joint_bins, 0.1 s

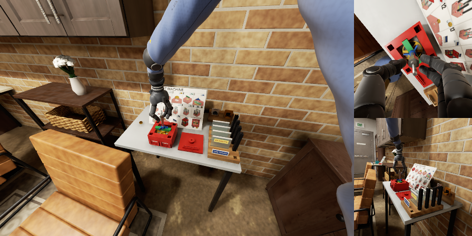R joints 140 -8 -140 102 -28 38 -117, 705 130 159, 3 -3 -100, 70 -71 4, 32, tips 0 -28 176, 15 27 178, -15 27 178. Torso joints 603. Base. Head 4 37. Camera 135 -3 586, 80 6 -60, 7 -100 -1

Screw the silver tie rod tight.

128 128 128 128 128 128 128 48 128 132 128 128 124 128 128 124 128 128 128 128 128 128 128
